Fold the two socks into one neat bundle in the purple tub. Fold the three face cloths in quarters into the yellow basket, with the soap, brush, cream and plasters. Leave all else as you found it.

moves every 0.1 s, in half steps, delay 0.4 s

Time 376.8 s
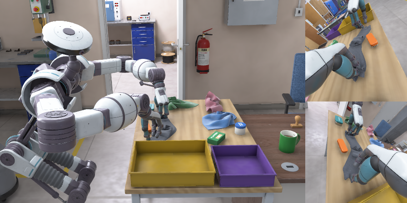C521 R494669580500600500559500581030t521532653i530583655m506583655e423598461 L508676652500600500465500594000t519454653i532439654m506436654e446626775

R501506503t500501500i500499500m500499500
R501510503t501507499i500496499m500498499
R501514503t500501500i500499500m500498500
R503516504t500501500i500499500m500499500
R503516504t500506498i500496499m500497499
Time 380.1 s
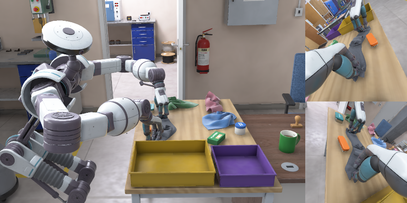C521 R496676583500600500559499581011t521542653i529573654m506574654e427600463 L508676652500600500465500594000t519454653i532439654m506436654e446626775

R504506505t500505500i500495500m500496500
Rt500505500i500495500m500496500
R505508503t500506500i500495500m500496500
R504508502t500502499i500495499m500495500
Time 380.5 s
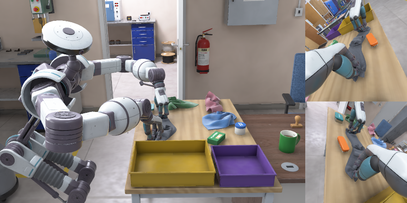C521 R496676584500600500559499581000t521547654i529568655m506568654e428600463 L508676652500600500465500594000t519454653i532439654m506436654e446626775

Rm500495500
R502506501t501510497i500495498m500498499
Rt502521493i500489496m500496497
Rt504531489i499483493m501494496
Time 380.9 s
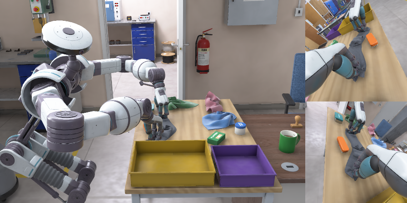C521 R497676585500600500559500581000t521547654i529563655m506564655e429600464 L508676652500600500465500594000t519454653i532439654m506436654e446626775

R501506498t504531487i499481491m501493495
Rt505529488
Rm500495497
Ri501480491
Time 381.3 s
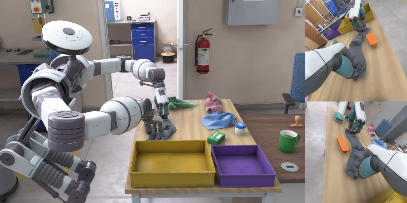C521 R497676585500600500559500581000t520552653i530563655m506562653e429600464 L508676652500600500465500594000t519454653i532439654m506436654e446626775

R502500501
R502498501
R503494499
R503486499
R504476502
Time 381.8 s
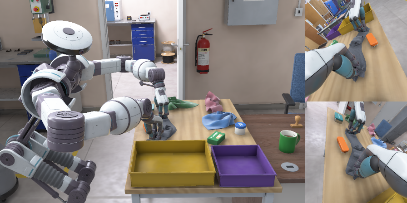C521 R497676585500600500559499581000t519553653i528564655m506562653e429600464 L508676652500600500465500594000t519454653i532439654m506436654e446626775

R506470505499500502500
R509468509496498503500
R512468513494496504500
R513470518490492506500
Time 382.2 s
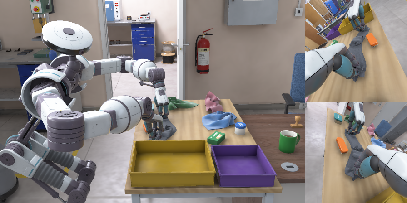C521 R497673585500600500559500581000t519553653i528564655m506562653e429599464 L508676652500600500465500594000t519454653i532439654m506436654e446626775

R515474523489490508500t503505499i501497499m500501501e548462533
R519474530488490510500e556462540
R519478532489492508500t502503499i501498499m500502501e555468542
R518482531489492508500t502501499i501499499m500502501e552472540
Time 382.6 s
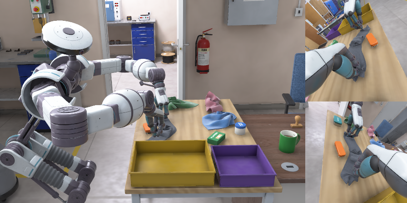C521 R499666588497600495556506583000t519553653i528564655m506562653e434596467 L508676652500600500465500594000t519454653i532439654m506436654e446626775

R514488525491494504500
R511492522494496504500m500501500
R509496513496498503500t501502499
Ri500498499
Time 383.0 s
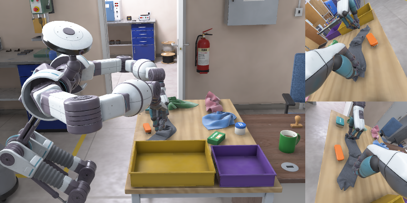C521 R502662593492599488551514585000t520552653i530565655m506563654e444589475 L508676652500600500465500594000t519454653i532439654m506436654e446626775

Rm500499500
hold
hold
R497502496t501498500i500502501m500503501
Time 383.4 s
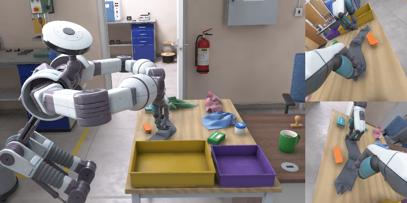C521 R504661596491598485549518585000t520552653i530565655m506564654e449586479 L508676652500600500465500594000t519454653i532439654m506436654e446626775

R494502490501500498500t501487501i500513502m500513502
R491504482505502496500t501481501i501518501m500517501
R488508476507504495500t500478500i500519500m500520500
R485512472509506496500i500514499
R482514469510506494500i499507499m500508499
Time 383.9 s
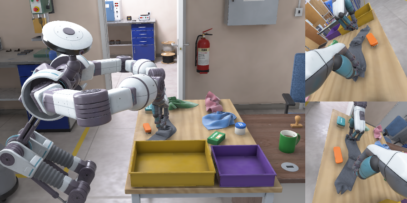C521 R503661595492599485549517585006t521545653i531572656m506571655e448587478 L508676652500600500465500594000t519454653i532439654m506436654e446626775

R483516471510508494500
R485518472510508494500t501500501
R487522478510506494500e455520473
R489524478510506494500t501501500
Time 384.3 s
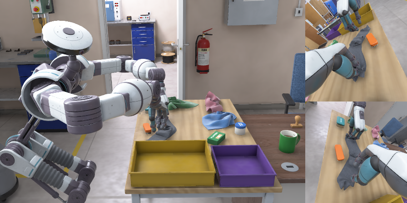C521 R501663590495599491553510584039t521528653i531588655m506587655e439591471 L508676652500600500465500594000t519454653i532439654m506436654e445626775

R490524484507506495500
R489526486
R492528489
R496528491500502500500
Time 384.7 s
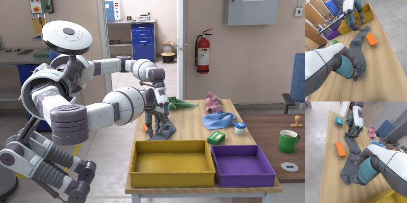C521 R498668585500600499558501582040t521528653i530589655m506588654e430596465 L508676652500600500465500594000t519454653i532439654m506436654e445626775

R498524495
R499518497
R498512499
hold
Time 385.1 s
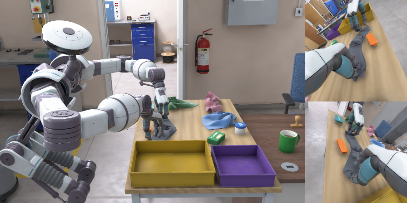C521 R496673583500600500559500581040t521528653i530589655m506588654e426600463 L508676652500600500465500594000t519454653i532439654m506436654e445626775

hold
hold
hold
R503504499
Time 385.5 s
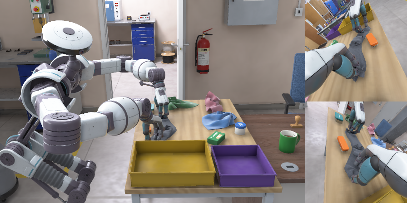C521 R496675582500600500559500581040t521528653i530589655m506588654e426601462 L508676652500600500465500594000t519454653i532439654m506436654e446626775

R503506499
R500508500
R500508500
R500508500
R500508500
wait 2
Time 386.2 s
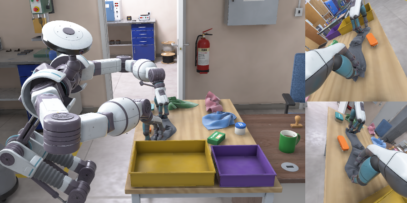C521 R496676582500600500559500581040t521528653i530588655m506588654e426601462 L508676652500600500465500594000t519454653i532439654m506436654e446626775

Rm500501501
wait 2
Rt500499500
Rt500503500i500496500m500497500
R502508501t500504500i500495500m500495500
hold
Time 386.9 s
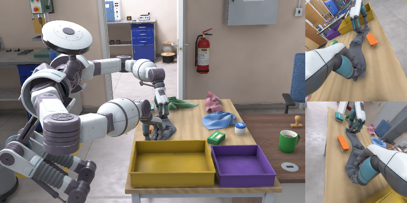C521 R496676582501600501559499581040t521528653i530588655m506588654e426602462 L508676652500600500465500594000t519454653i532439654m506436654e446626775

Rt500504500i500495500m500495500
Ri500495500m500495500
Rt500503500i500495500m500495500
Rt500503500i500494500m500495500
Rt500504500i500494500m500495500
Rt500504500i500494500m500495500
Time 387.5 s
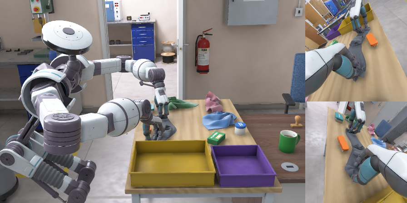C521 R496676583501600501559499581029t522533653i530583655m506581654e426602462 L508676652500600500465500594000t519454653i532439654m506436654e446626775

Rt500504500i500494500m500495500
Rt500504500i500494500m500495500
Rt500504500i500493499m500495500
R499508497t499504500i500498499m500495500
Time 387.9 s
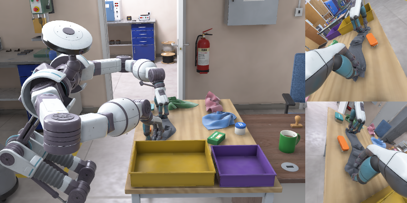C521 R496676583501600501559499581020t522536653i530577655m506576655e426602462 L508676652500600500465500594000t519454653i532439654m506436654e446626775

Rt499504500m500494500
Rt500505500m500495500
Rt500505500m500494500
R501508498t500506500i500501501m500500499
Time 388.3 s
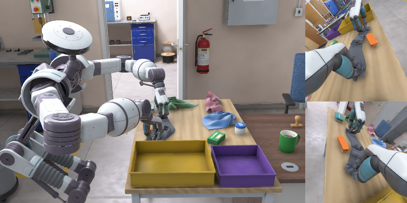C521 R496676583501600501559499581011t522540653i530572655m506571655e426601462 L508676652500600500465500594000t519454653i532439654m506436654e446626775

Rt500507499
Rt500508499i500501500
Rt500508499
hold
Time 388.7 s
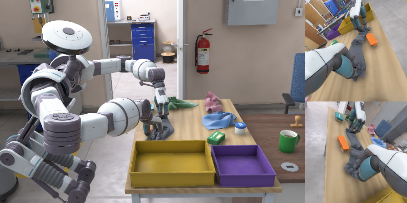C521 R496676583501600500559500581006t522544654i530573655m506567655e426601462 L508676652500600500465500594000t519454653i532439654m506436654e446626775

Rt500507499
R502506501t500509499
Rt500510497i500496499m500498499
Rt502520493i500489497m501494498
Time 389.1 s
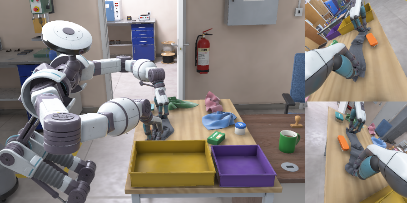C521 R496676582500600500559500581004t522547654i530574655m506568654e426601462 L508676652500600500465500594000t519454653i532439654m506436654e446626775

R503508499t503529488i500482494m501490496
Rt503529487i499482493
Rt503530487m501490495
R502506501
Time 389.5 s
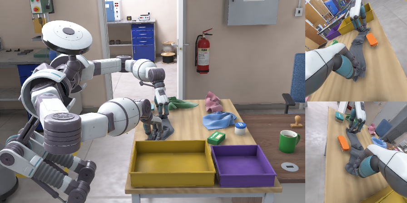C521 R496676583500600500559500581000t522551654i530572654m506569655e426601462 L508676652500600500465500594000t519454653i532439654m506436654e446626775

hold
R504508502
hold
R504508502
R504506502
hold
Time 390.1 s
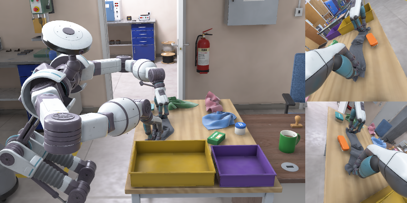C521 R496676583500600500559500581000t522551654i529571654m507568654e427601463 L508676652500600500465500594000t519454653i532439654m506436654e446626775

R504508502
hold
hold
R504506502
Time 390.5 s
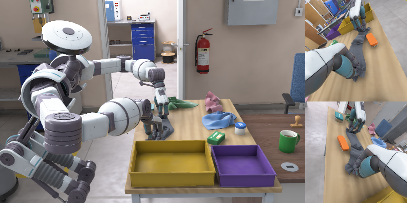C521 R496676583500600500559500581000t522551654i529571654m507568654e427601463 L508676652500600500465500594000t519454653i532439654m506436654e446626775

hold
R504508502
hold
hold
hold
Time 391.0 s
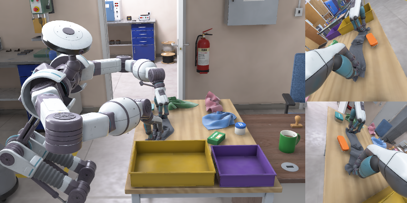C521 R497676584500600500559500581000t522551654i529571654m507568654e428601463 L508676652500600500465500594000t519454653i532439654m506436654e446626775

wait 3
R502498501
R504494502
R505486503
R505478503
R506472505499500502500
R509470509496498503500
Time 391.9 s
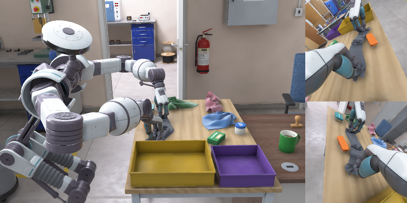C521 R497676584500600500559500581000t522551654i529571654m507568654e428601463 L508676652500600500465500594000t519454653i532439654m506436654e446626775

R512472515494494504500
R512474520490492506500
R513476522489490508500e548464533
R516478526487490509500e553462536
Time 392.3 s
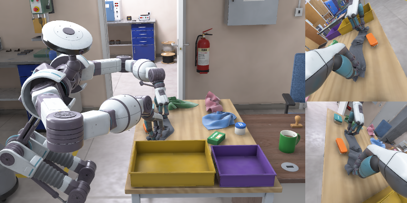C521 R498671585500600499559501581000t522551654i529571654m507568654e429599464 L508676652500600500465500594000t519454653i532439654m506436654e446626775

R515482528487492507500
R515486528490492506500
R511490522493494505500
R510494516495496504500
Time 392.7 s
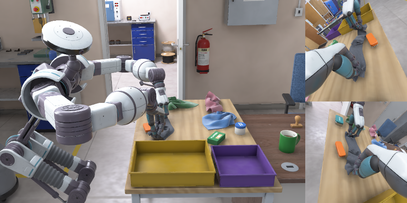C521 R500666589495600491553510584000t522551654i529571654m507568654e439593470 L508676652500600500465500594000t519454653i532439654m506436654e446626775

R504496509
hold
hold
hold
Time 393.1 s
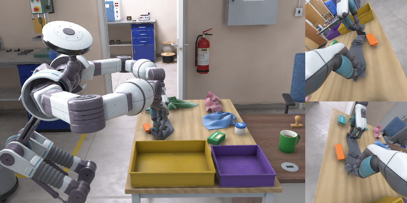C521 R503663593492599486549517586000t522551654i529571654m507568654e446589476 L508676652500600500465500594000t519454653i532439654m506436654e446626775

R504502506497496501500
R506502514497494501500
R509502522495492502500
R509502527495490502500
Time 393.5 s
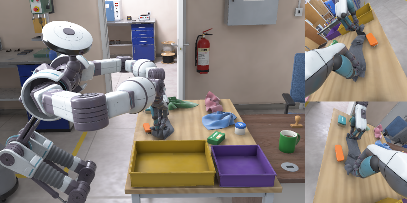C521 R503663593492599485549517586000t522551654i529571654m507568654e447589476 L508676652500600500465500594000t519454653i532439654m506436654e446626775

R511504532494486504500
R512506533494484504500e542486541
R512510533494486504500
R511510530495488502500
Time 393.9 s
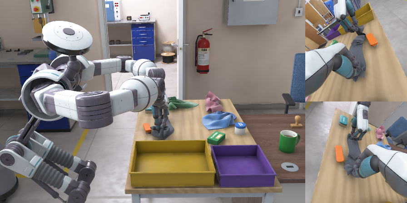C521 R504663598492598481543520588000t522551654i529571654m507568654e452588481 L508676652500600500465500594000t519454653i532439654m506436654e446626775

R510516530495488502500
R511520528497488501500
R509524527497490501500
R507524522497492501500
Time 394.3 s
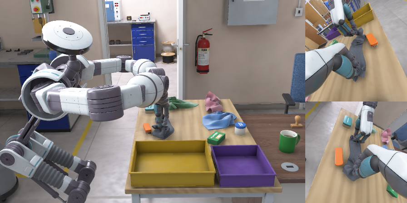C521 R506665604491597477534525591000t522551654i529571654m507568654e460586489 L508676652500600500465500594000t519454653i532439654m506436654e446626775

R505518516498494499500
R504514511500496500500
R502508505500498500500
hold
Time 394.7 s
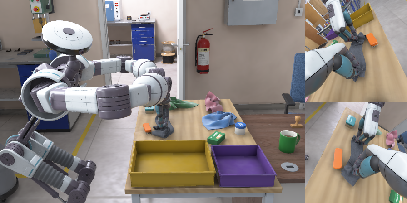C521 R508669609492596473527528592000t522551654i529571654m507568654e466588495 L508676652500600500465500594000t519454653i532439654m506436654e446626775

hold
hold
R501502503t502526488i500486494m500491496
R502502505t501511494i501494497m499498498
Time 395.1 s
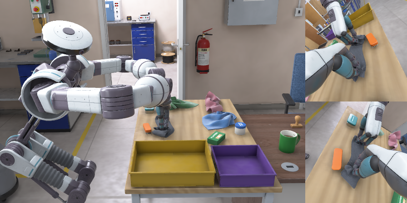C521 R508671610493596473526528593000t522551654i529571654m507568654e468589496 L508676652500600500465500594000t519454653i532439654m506436654e446626775

R502502505t500494499i501503500m499506500
R504502506t499488500i501506501m500509500
R504502511t499487501i500507502m500509501e506490510
R503502515i500505501e509490513
R503500515t500497500i500501500m500501500e509494513
R503504515t500501500
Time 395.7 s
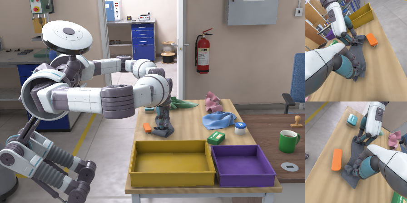C521 R508671611493596473526528593003t522548652i530572653m506571654e468589497 L508676652500600500465500594000t519454653i532439654m506436654e446626775

R505502516
R505500516t500501500
R503502515
R503502515
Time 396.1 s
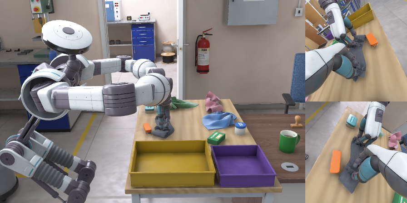C521 R509671614493596473526528593019t521538653i530577655m506578654e470588500 L508676652500600500465500594000t519454653i532439654m506436654e446626775

hold
hold
hold
hold
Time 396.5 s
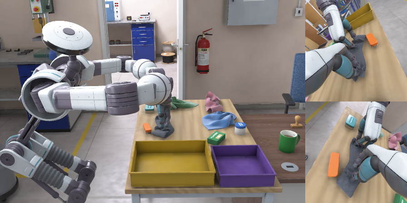C521 R510671617493596473526528593018t521539653i530577654m506577654e472588502 L508676652500600500465500594000t519454653i532439654m506436654e446626775

R500488500t500497500i500502500m500502500
R500474500t500494500i500506500m500506500
R500460500t500491500i500509500m500509500
R500456500t500489500i500511500m500511500e494478499
R499458497504510497500t500489500i500511500m500511500e485472490
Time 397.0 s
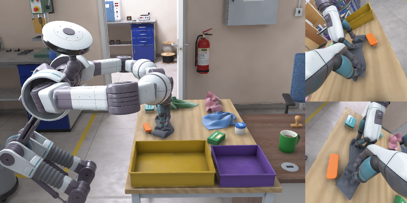C521 R510671618493596473526528593018t521539653i530577654m506577654e472588503 L508676652500600500465500594000t519454653i532439654m506436654e446626775

R497464492506520496500
R496472482509526496500
R497472476510528494500
R495476466508528493500
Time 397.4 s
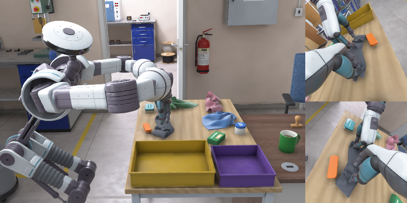C521 R510663618493596473526527593039t521529653i530588654m506588654e470583502 L508676652500600500465500594000t519454653i532439654m506436654e445626775

R494476459508528493500
R491480451510528494500e445496445
R491482444510528494500e439502440
R491484435510528494500e432506439
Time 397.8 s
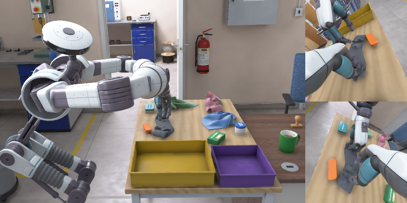C521 R509657613493598481546520586050t521523653i530593654m506593654e463581494 L508676652500600500465500594000t519454653i532439654m506436654e445626775

R489486429508528493500
R488488422508528493500
R488490418508526493500
R489494420507524495500e415526441
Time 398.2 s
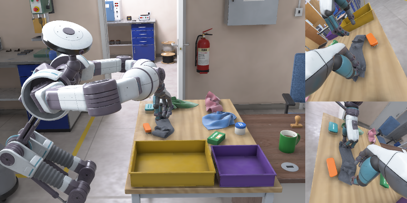C521 R507653602495599490563511577050t521523653i530593654m506594654e451582482 L508676652500600500465500594000t519454653i532439654m506436654e445626775

R490498427506522496500e423524452
R491500442506518496500e437522466
R494500454504514497500
R498500474
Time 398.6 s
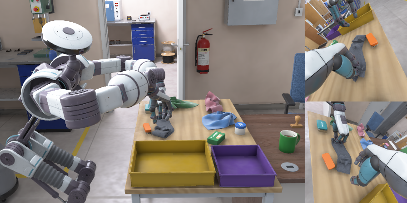C521 R505650586498600497577503564050t521523653i530593654m506594654e434587468 L508676652500600500465500594000t519454653i532439654m506436654e445626775

hold
R500502500 L500506500
hold
hold
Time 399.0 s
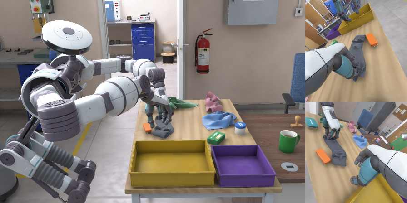C521 R503650577500600500583500556050t521523653i530593654m506594654e423591462 L508676652500600500465500594000t519454653i532439654m506436654e445626775

R501498494 L501498498
R501496489 L502490496
R501494480 L502480492
R499494475 L503472490
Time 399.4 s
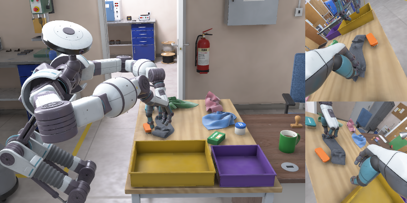C521 R503650577500600500583500556050t521523653i530593654m506594654e423591462 L508676652500600500465500594000t519454653i532439654m506436654e446626775

R498490468500502500500e475524487 L503466486
R498488463500504500500 L505466482502502501500
R500488460500508500500 L506466479504506502500
R502486461500514500500 L506468476504512500500
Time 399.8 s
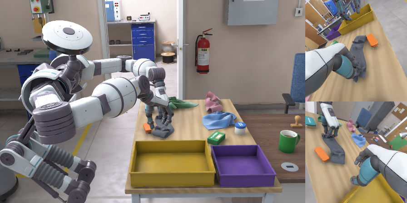C521 R503649573500600500583500556050t521523653i530593654m506594654e420592461 L508672650500600500465500594000t519454653i532439654m506436654e447625774

R504484462500516500500 L505472473506514501500
R504484462500518500500 L504474471506514501500
R505484460500518500500 L504474466506512501500
R505484460499518502500 L503476463506512501500e540482466
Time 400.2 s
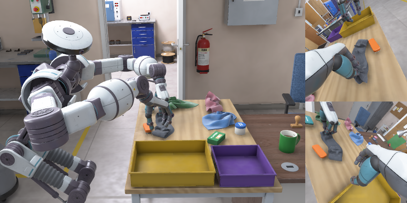C521 R503647566500600500586500551050t521523653i530593654m506594654e413596458 L509666646499600502469498595000t519454653i532439654m506436653e452623770

R505484464500514500500 L502480465505512503500
R506486470500512500500e488512496 L503484468504510502500
R506490476500510500500 L502492474504508502500
R505492482497508501500 L501494480503506499500
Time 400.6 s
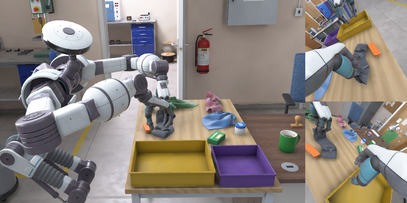C521 R504644559500600500591500541050t521523653i530593654m506594654e408597456 L510661641499600505477494597000t519454653i532439654m506437653e460620764

R501494489498504499500 L499496488
L499498497500502500500
L500500500
hold
